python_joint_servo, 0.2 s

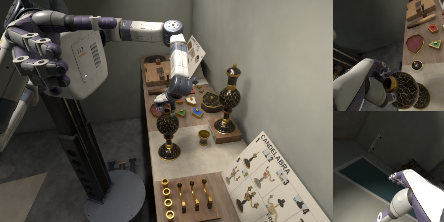R joints 65 69 -15 128 20 -99 136, 492 -452 802, 100 -1 2, -1 -100 0, 96, tips 15 -12 123, 21 106 124, 4 106 125, -13 107 122, -28 104 102. L joints 88 11 -107 85 113 -101 -140, 428 54 277, 0 0 -100, 84 -54 0, 37, tips 15 -21 124, 25 -73 125, 7 -73 126, -10 -43 56, -22 -42 51. Torso joints 887. Base. Camera 665 -672 884, -25 75 -62, 96 28 -5
right.servo_j([1.140, 1.210, -0.269, 2.239, 0.357, -1.725, 2.372])
right.gripper.move(0.096)
right.move_thumb(0.015, -0.012, 0.123)
right.move_index(0.021, 0.106, 0.124)
right.move_middle(0.004, 0.106, 0.125)
right.move_ring(-0.013, 0.107, 0.122)
right.move_little(-0.028, 0.104, 0.102)
left.servo_j([1.531, 0.201, -1.866, 1.488, 1.978, -1.762, -2.440])
left.gripper.move(0.037)
left.move_thumb(0.015, -0.021, 0.124)
left.move_index(0.025, -0.073, 0.125)
left.move_middle(0.007, -0.073, 0.126)
left.move_ring(-0.010, -0.043, 0.056)
left.move_little(-0.022, -0.042, 0.051)
torso.move(0.887)
base.move(0.000, 0.000, 0.000)

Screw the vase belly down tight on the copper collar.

right.servo_j([1.142, 1.208, -0.272, 2.239, 0.355, -1.726, 2.371])
left.servo_j([1.510, 0.284, -1.834, 1.478, 2.081, -1.648, -2.178])
left.gripper.move(0.045)
left.move_thumb(0.016, -0.016, 0.124)
left.move_index(0.024, -0.078, 0.125)
left.move_middle(0.007, -0.077, 0.126)
left.move_ring(-0.010, -0.044, 0.055)
left.move_little(-0.021, -0.041, 0.051)
